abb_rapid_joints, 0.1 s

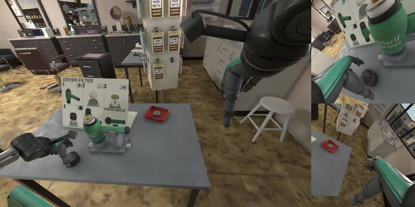R joints 121 35 -83 120 -101 95 -96, 425 -24 355, 0 0 -100, 100 0 0, 96, tips 15 -12 123, 21 106 124, 4 106 125, -13 107 122, -28 104 102. L joints 111 131 -125 129 33 -58 66, 280 532 55, -1 -1 -100, -65 -76 1, 95, tips 16 7 125, 24 -101 125, 6 -104 125, -10 -40 66, -22 -39 59. Torso joints 235. Base. Camera 144 34 542, 74 33 -59, 37 -93 -5
T_ROB_R: MoveAbsJ [120.8,34.5,-83.3,120.0,-100.5,94.6,-95.7], vmax, fine, tool0;
T_ROB_R: g_MoveTo 96.0;
T_ROB_R: Set_thumb [15.0,-12.0,123.1];
T_ROB_R: Set_index [21.1,105.6,124.2];
T_ROB_R: Set_middle [4.0,106.3,125.3];
T_ROB_R: Set_ring [-12.5,106.7,121.6];
T_ROB_R: Set_little [-28.1,104.4,102.2];
T_ROB_L: MoveAbsJ [111.4,130.9,-125.2,129.2,33.1,-58.3,66.3], vmax, fine, tool0;
T_ROB_L: g_MoveTo 95.0;
T_ROB_L: Set_thumb [15.7,7.3,124.5];
T_ROB_L: Set_index [24.0,-101.3,125.5];
T_ROB_L: Set_middle [6.2,-104.2,125.4];
T_ROB_L: Set_ring [-10.2,-40.2,66.0];
T_ROB_L: Set_little [-21.7,-38.8,59.3];
Set_torso [235.5];
Set_base [0.0,0.0,0.0];

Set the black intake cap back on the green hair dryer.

T_ROB_R: MoveAbsJ [120.9,34.5,-83.2,119.9,-100.4,94.6,-95.7], vmax, fine, tool0;
T_ROB_L: MoveAbsJ [111.2,129.1,-129.2,127.1,29.1,-55.8,69.8], vmax, fine, tool0;
T_ROB_L: g_MoveTo 73.7;
T_ROB_L: Set_thumb [14.6,-3.1,124.3];
T_ROB_L: Set_index [23.9,-89.3,125.5];
T_ROB_L: Set_middle [6.3,-92.2,125.4];
T_ROB_L: Set_ring [-10.2,-40.2,66.2];
T_ROB_L: Set_little [-20.9,-39.5,59.5];
Set_base [0.1,-0.1,0.0];
